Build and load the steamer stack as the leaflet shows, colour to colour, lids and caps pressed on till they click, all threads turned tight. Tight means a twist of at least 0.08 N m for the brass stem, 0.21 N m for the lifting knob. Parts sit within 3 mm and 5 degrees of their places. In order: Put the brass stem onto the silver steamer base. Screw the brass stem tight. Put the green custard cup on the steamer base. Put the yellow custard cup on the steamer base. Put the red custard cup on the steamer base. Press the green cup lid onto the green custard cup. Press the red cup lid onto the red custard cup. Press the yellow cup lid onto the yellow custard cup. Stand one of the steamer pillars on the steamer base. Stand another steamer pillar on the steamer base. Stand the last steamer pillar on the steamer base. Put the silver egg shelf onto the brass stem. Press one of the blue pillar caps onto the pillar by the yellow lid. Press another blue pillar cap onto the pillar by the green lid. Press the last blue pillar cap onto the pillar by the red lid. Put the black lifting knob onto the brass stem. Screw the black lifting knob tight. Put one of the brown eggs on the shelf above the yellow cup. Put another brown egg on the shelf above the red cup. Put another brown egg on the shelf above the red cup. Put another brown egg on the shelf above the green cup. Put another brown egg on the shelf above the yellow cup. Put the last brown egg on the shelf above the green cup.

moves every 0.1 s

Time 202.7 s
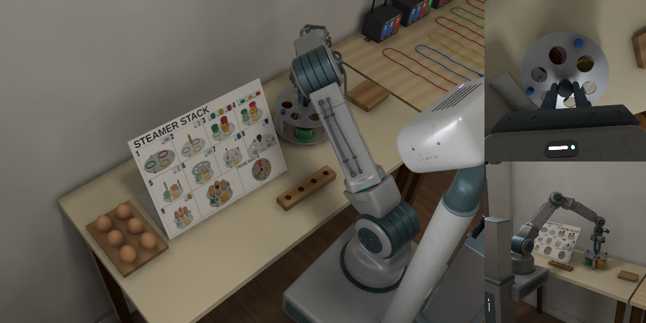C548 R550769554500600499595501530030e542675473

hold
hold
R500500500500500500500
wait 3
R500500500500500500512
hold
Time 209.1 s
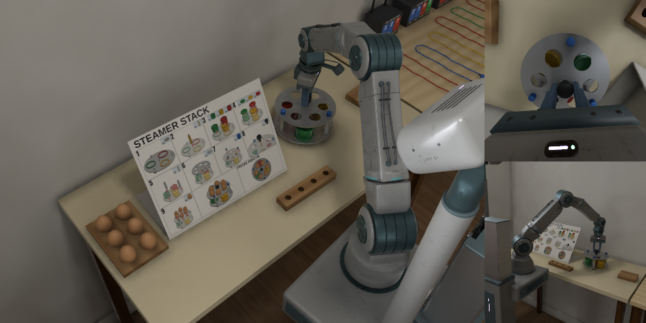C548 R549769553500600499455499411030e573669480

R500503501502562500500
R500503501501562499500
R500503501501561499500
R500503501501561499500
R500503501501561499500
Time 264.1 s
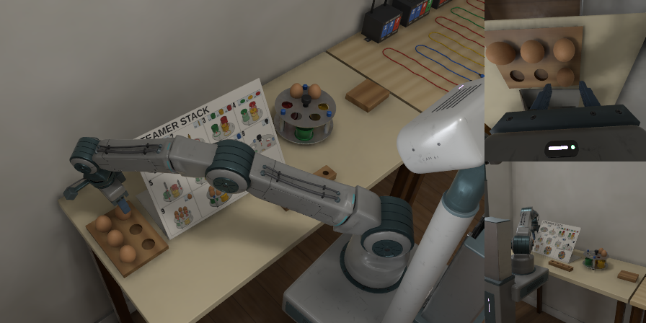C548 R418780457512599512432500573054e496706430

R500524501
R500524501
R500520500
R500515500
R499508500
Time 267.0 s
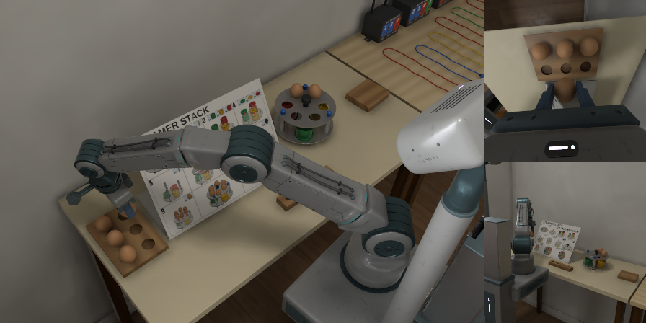C548 R429764441513599512435500576042e504687422

R541465485500504500500
R548469501500504499500
R551474513500503499500
R551480524499503499500
R550484529499503500500
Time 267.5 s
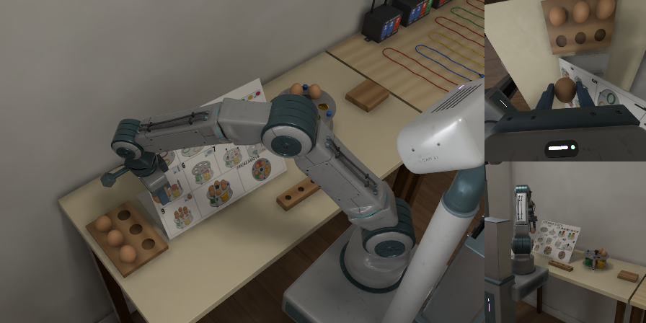C548 R453751445514599511439500579042e524665420

R548488534500503500500
R547490535500503500500
R546490536500503499500
R547490537
R547491537500502499500
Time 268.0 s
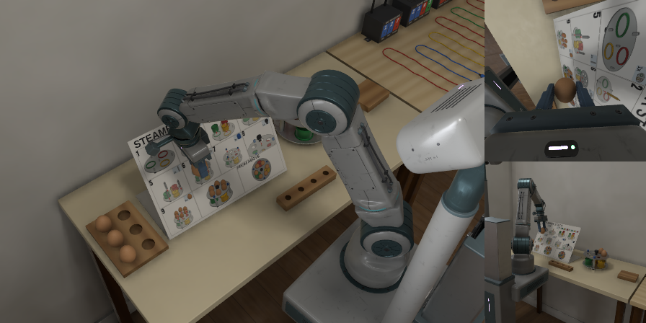C548 R476746463514599510442500582042e541654425

R547491536500502500500
R546490536500503500500
R546490536500503500500
R547491537500503499500
R547491537500502499500
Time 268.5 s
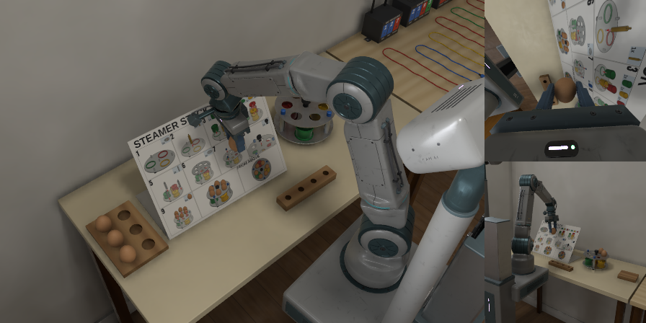C548 R499741482514599509446500584042e555649428

R546491537500502500500
R545491537500502500500
R544492539500503499500
R542493542500503499500
R539495545501503500500
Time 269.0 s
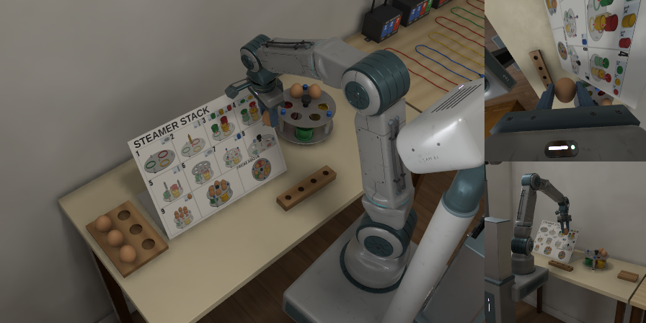C548 R521737502515599508450500587042e562648431

R536496548501503500500
R530499550
R524501553500502499500
R517504556500503499500
R512508557
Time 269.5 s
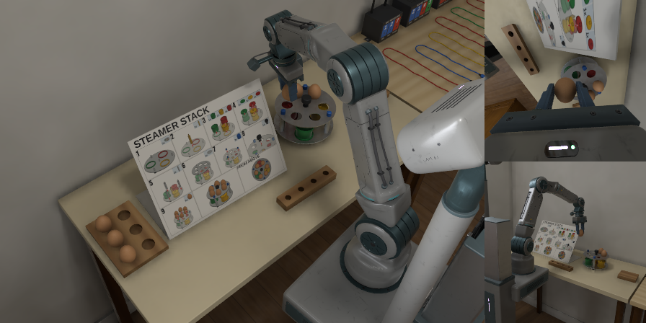C548 R533738528516598507454501589042e556652444

R507515556501502500500
R505522553501503500500
R502532546501503500500
R501542538500503500500
R500547525500502500500
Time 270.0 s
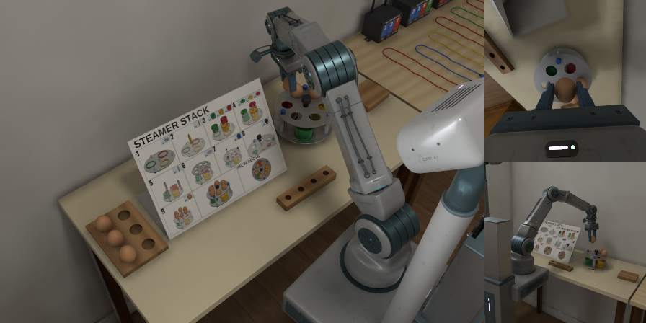C548 R535753552516598506458501591042e547666465

R500546515501502500500
R500537506
R500527502501501500500
R500514501
hold
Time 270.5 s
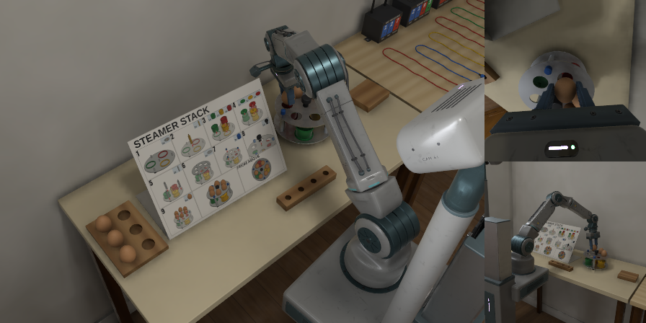C548 R535767554516598507460500592042e543673472

R499499500
hold
hold
R500505500
R500510499
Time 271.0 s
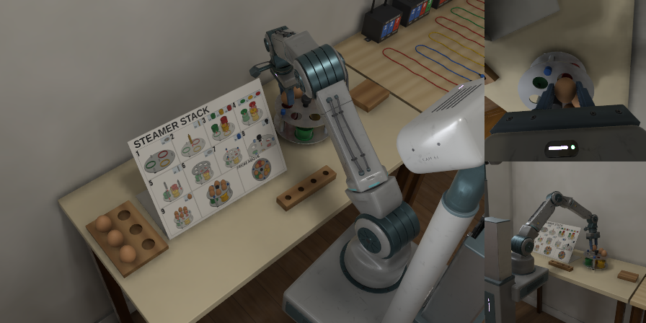C548 R535768554516598507460500592042e543674472

R500513499
R500511499
R500507500
hold
hold
R501501500500500501506
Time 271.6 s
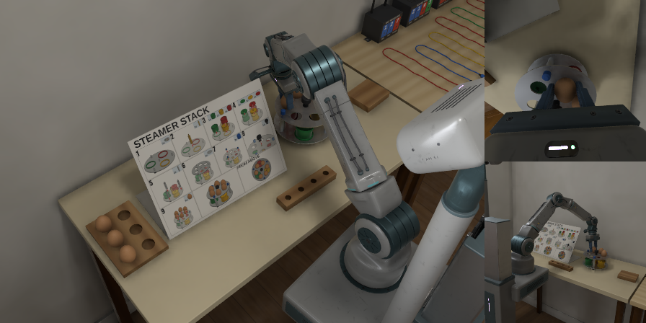C548 R535772554516598507460500592042e542675473

hold
hold
hold
hold
R500495500
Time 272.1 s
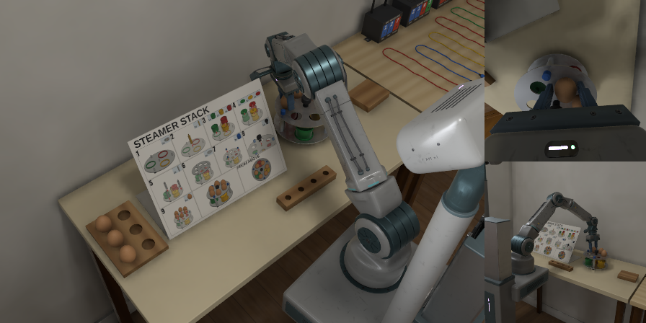C548 R535772554515599507460499592048e543675473

R500489500
R500483500
R500479499
R499471495499498500500
R499462490499495500500
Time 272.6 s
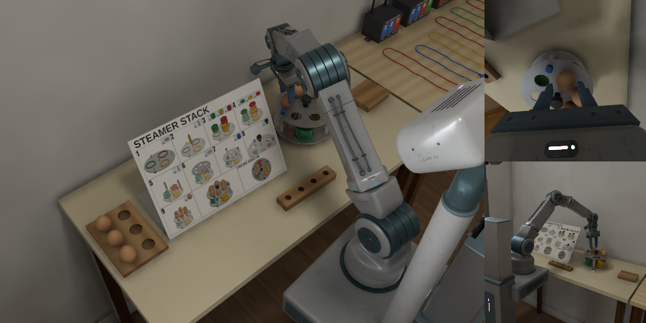C548 R535763554515599507459500591048e544672470

R498455480499493501500
R497452470499492501506
R496455461499492501500
R495459456499492501500
R493464453499492501500
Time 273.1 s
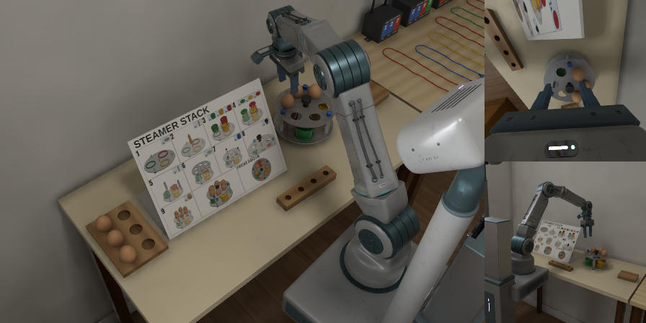C548 R533741538512599508447500585054e552657454

R489467451499492501500
R482473450499492501500
R475480450498491501500
R468487451498491501500
R463492452499491501500
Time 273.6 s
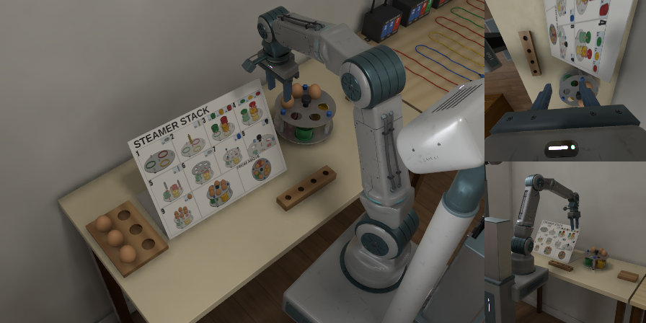C548 R524729513509599508435500576054e562648436

R460496454499492501500
R458500456498492501500
R455504459498492501500
R454507461499492501500
R453508461499492501500
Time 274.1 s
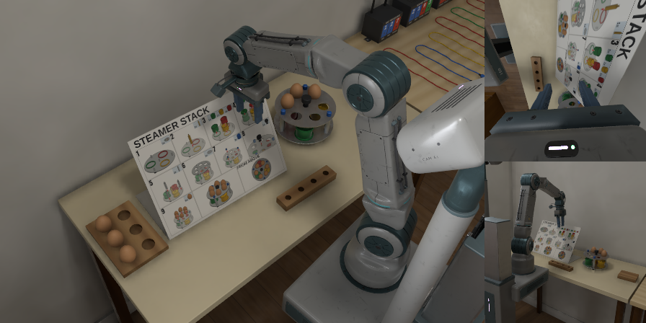C548 R503729491507599508425500566054e561647430

R453508461499492502500
R453509461498492502500
R454509462498492501500
R454508462499492501500
R453508461499492501500
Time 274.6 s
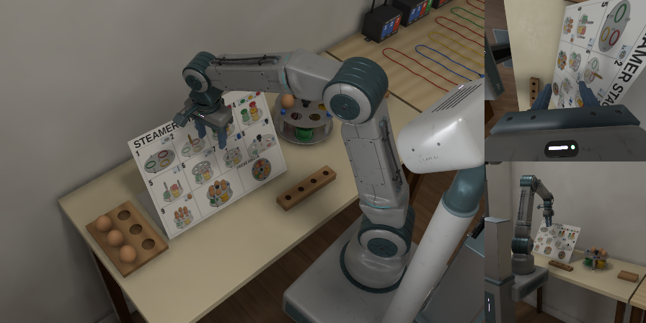C548 R480733472504600506416500555054e552650428

R453509461499492501500
R453510463499492501500
R452512465499492501500
R451513466498492501500
R450517470498491501500
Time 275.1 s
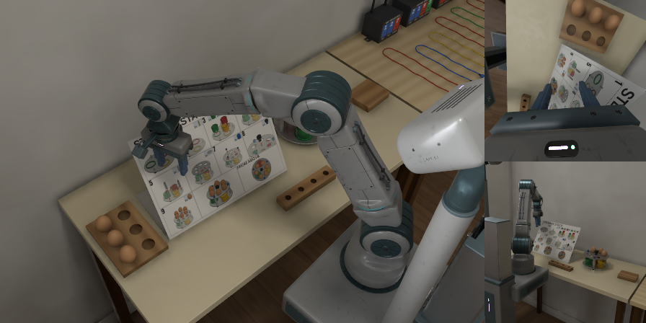C548 R456739453503600505410500543054e536657426

R449521475499491501500
R449525481499491501500
R449528486499491501500
R450532493498491501500
R451535498499492501500
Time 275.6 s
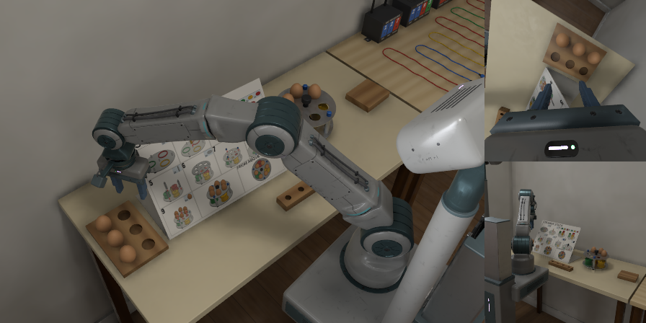C548 R431751443501600503404501528054e515674427

R453538505499492501500
R456540507499492501500
R461541509499492501500
R468539507499493501500
R478533505499494501500
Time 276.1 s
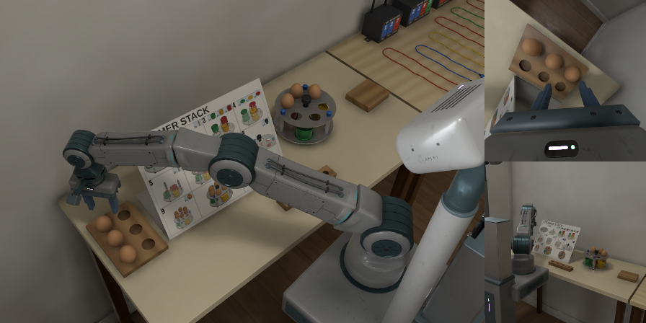C548 R410771446500600501401500515054e496704431

R488524503499496501500
R495512502
R499504501
R500500500
hold
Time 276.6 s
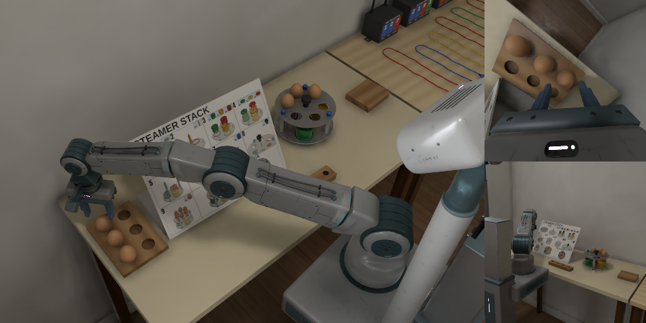C548 R407778447500600500401500512054e494713432

R500499500
hold
R500501500
R500508501
R500516502
R500523502
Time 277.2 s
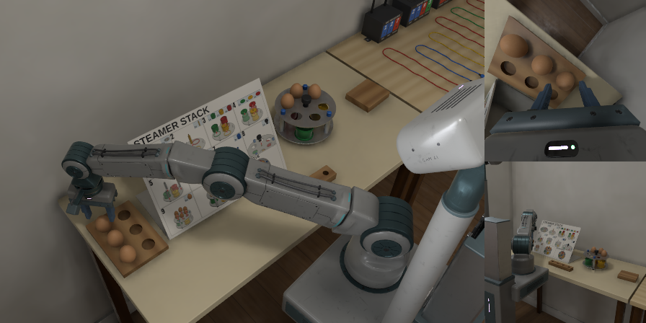C548 R407781447500600500401500512054e493714432

R500525501
R500522500
R500515500
R500507500
hold
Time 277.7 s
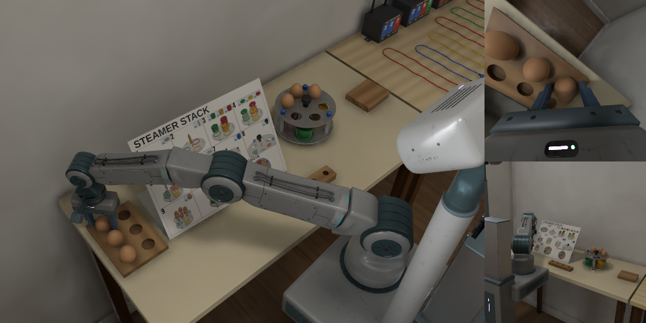C548 R407790447500600500401500512054e493717432

hold
R500500500500500500497
hold
R500500500500500500497
hold
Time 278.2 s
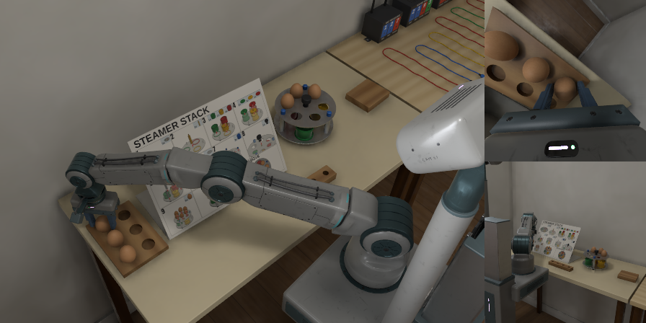C548 R407790447500600500401500512048e492717432

R500500500500500500497
hold
R500500500500500500497
hold
R500500500500500500497
hold
R500500500500500500497
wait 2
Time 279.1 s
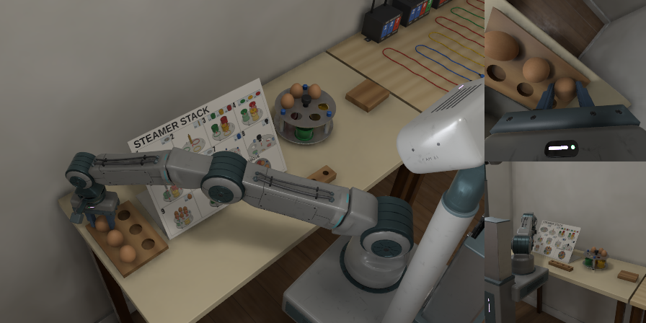C548 R407790447500600500401500512041e492717432

R500494500
R501487500
R505476497501499500500
R512469493500497500500
R521462485500496500500
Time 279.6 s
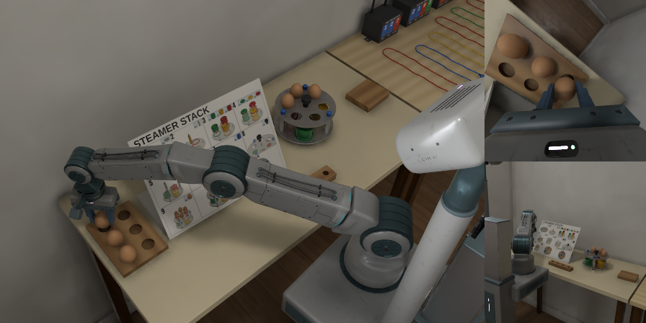C548 R408782446500600500401500510041e494709431

R530459481500496500500
R537458481500496500500
R542460486500496499500e536440496
R546464494500496499500e540446500
R549468502500496499500e542451501
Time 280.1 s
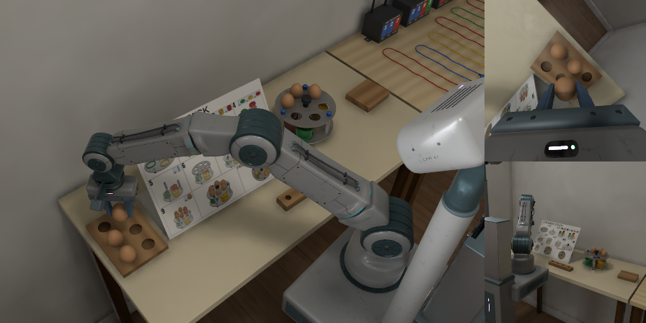C548 R427762438500600501400500503041e511679428

R551473511499495500500
R552478518499495499500
R551484526500496499500
R550487529500496499500
R549490533500496499500
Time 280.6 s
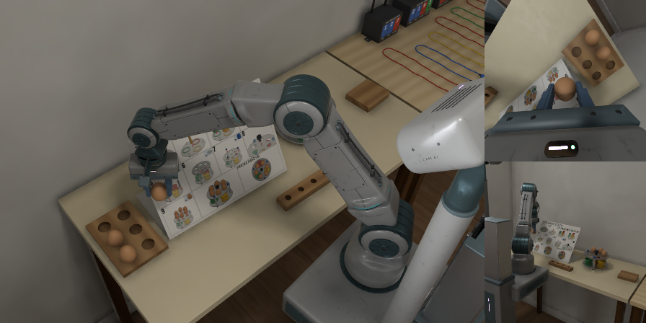C548 R452752448500600500400500495041e532660430

R548493536500496500500
R548495537500496500500
R547494536500496499500
R548494535500496499500
R547494536500496499500
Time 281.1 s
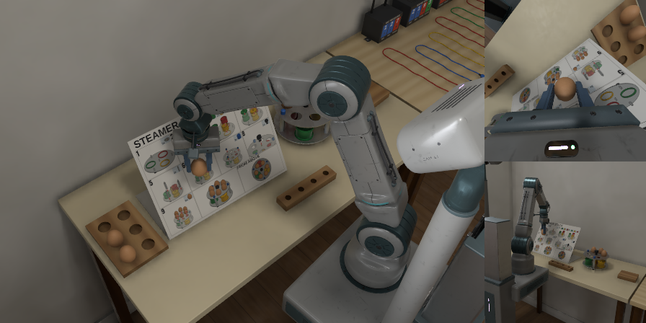C548 R476749466500600500401500488041e548652433

R547494536500496500500
R547494536500497500500
R548494536500497499500
R548494535500496499500
R547494536500496499500
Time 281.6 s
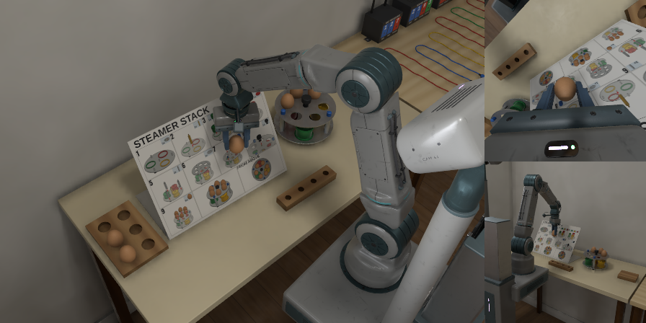C548 R499746484500600500402500481041e560648434

R547494536500496500500
R547495536500496500500
R547495536500496500500
R547495537500496499500
R545497538500496499500
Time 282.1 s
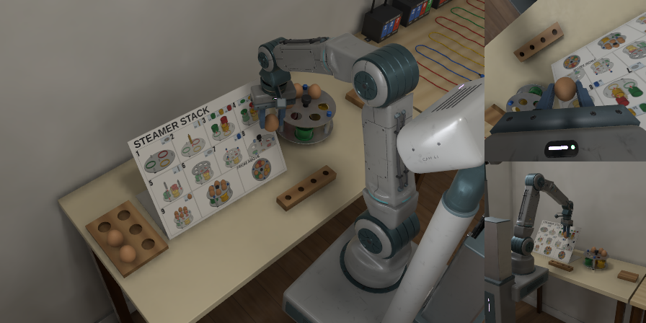C548 R522744502499600500403499474041e567647437

R543500541500496499500
R540502543500496500500
R535507546501496500500
R528513549501496500500
R515523549501496499500
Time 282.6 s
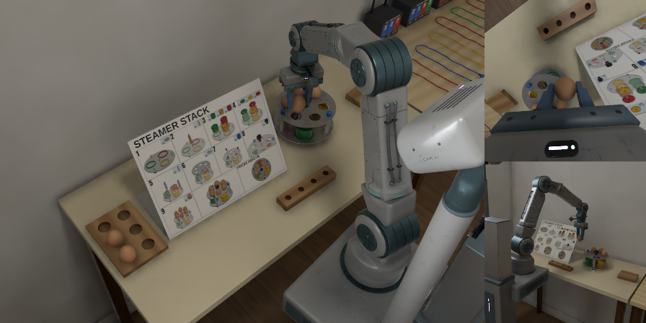C548 R541746525499600500405499467041e567651449

R505531547500496499500
R499538537500496499500
R499540526500496500500
R498535513501497500500
R499526505501498500500
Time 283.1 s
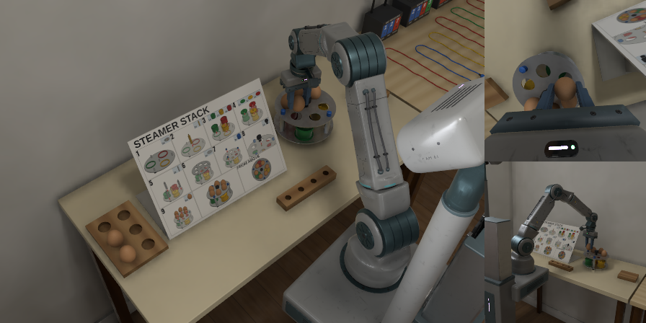C548 R542764541500600499408500461041e561662467

R499513501
hold
hold
hold
R500505499
R500510499
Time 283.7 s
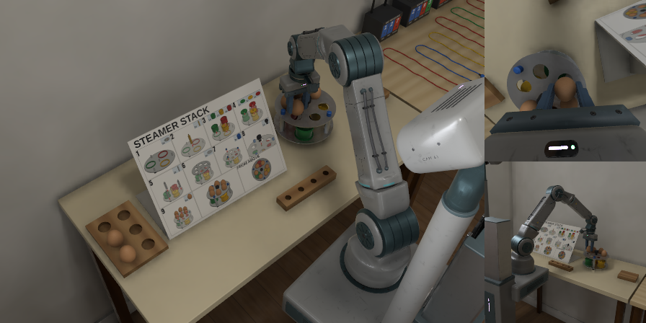C548 R541767542500600500408500461041e561663469

R500512499
R500510500
R500506500
R500503500
hold
hold
R500500500
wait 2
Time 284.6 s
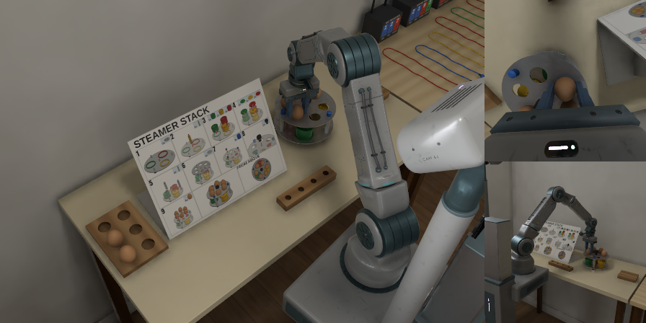C548 R542771541500600500408500461041e560664470

hold
R500500500500500500507
hold
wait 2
R500498500
R500494501
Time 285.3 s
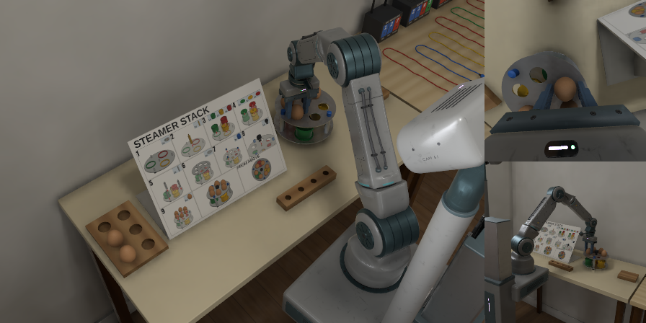C548 R541771541500600500408500461048e560664470

R500489501
R500484500
R501478496
R503471488500502500500
R505467477500503500500
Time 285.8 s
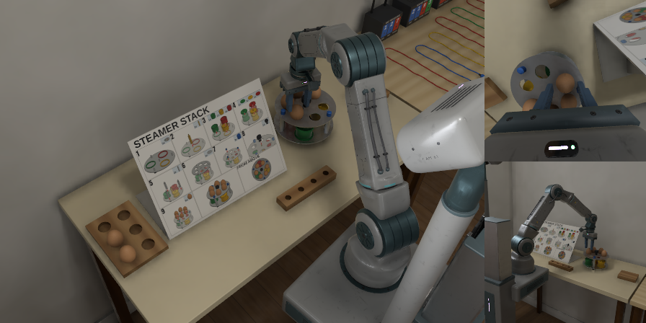C548 R542762540500600500408500461048e562661465

R504466464500504501500
R500469454500505501506
R491474448500505500500
R482481448499505500500
R472488450499505500500
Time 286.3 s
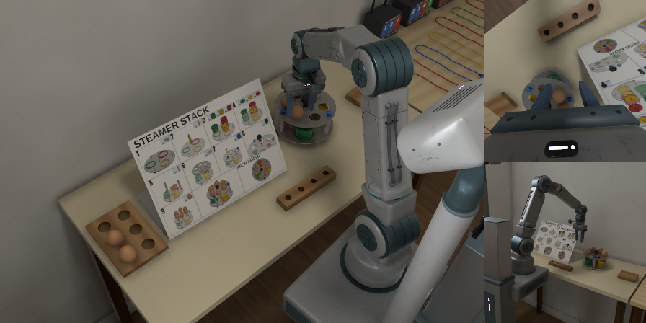C548 R540748518500600501405500469054e568649444

R466493453499505500500
R461497455500505500500
R458501457500505500500
R456504459499505500500
R455505461499505500500
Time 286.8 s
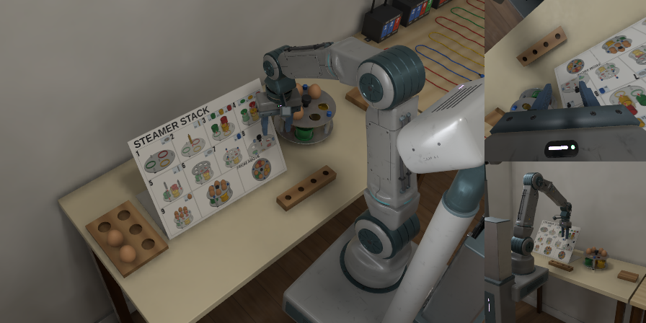C548 R521747495500600501403500477054e568646433

R455506461499504500500
R455506461500504501500
R454505461500504501500
R454505461500505501500
R454506461500504500500
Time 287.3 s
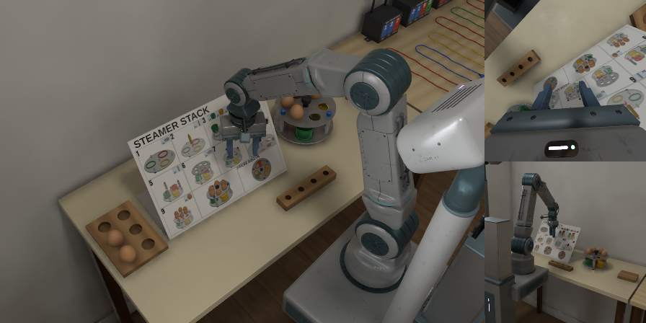C548 R499750475500600500401500485054e562647431

R454506462500504500500
R454506462499504500500
R453507464499505501500
R452508466500505501500
R451510468500505501500
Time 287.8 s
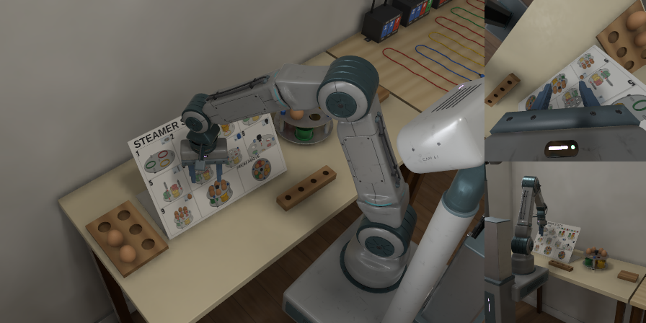C548 R476753456500600500400500493054e548652431

R449511470500504500500
R448513473500504500500
R447514476500504501500
R447516479500505501500
R446517483500504501500
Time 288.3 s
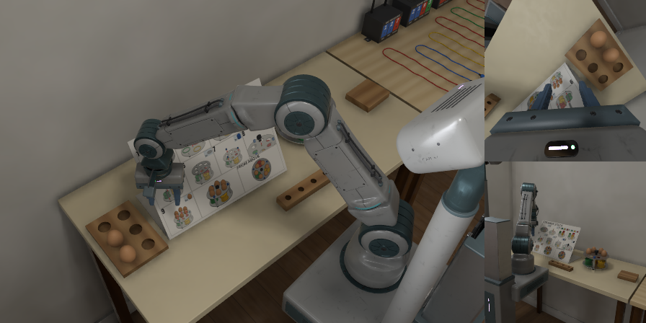C548 R450760443500600500400500501054e528663430

R445519486500504501500
R446520488500504501500
R448522489500505500500
R453525491500505500500
R462526494500504501500
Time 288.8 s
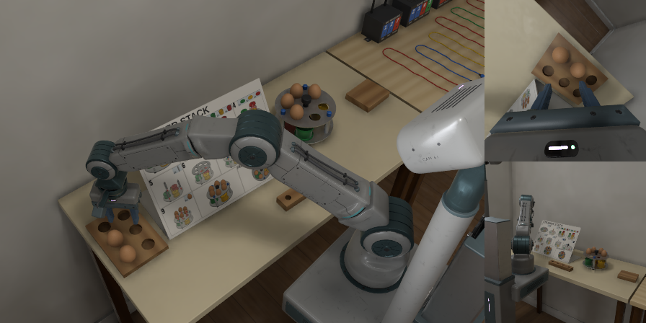C548 R424770436501600500400501509054e507684427

R476523496
R488517498500502501500
hold
R499503500
hold
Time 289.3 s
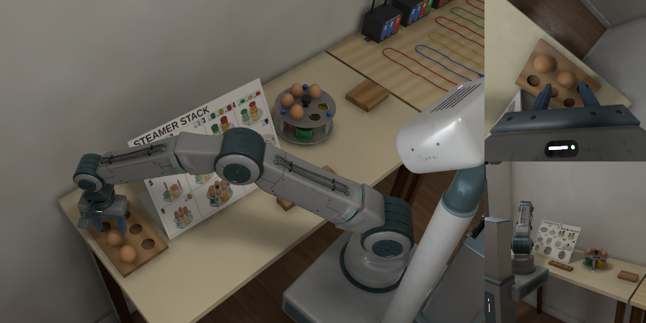C548 R417778435500600500401500512054e501693427

hold
R500508501
R499516501
R500524501
R500524500
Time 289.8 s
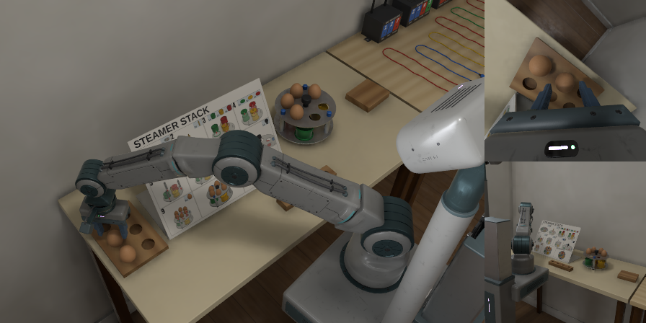C548 R417784435500600500401500512054e500696427

R500521500
R500515500
R500508500
hold
hold
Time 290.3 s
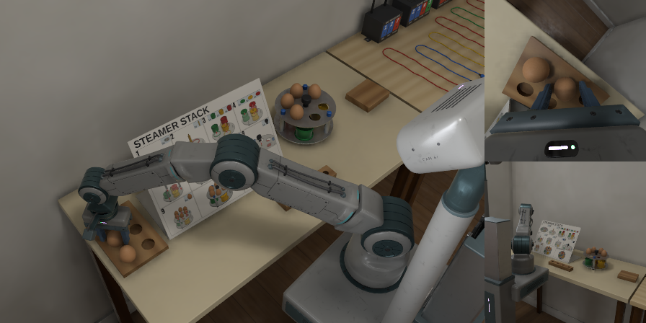C548 R417790435500600500401500512054e498698427

R500500500501500500497
hold
R500500500500500500497
hold
R500500501500500500497
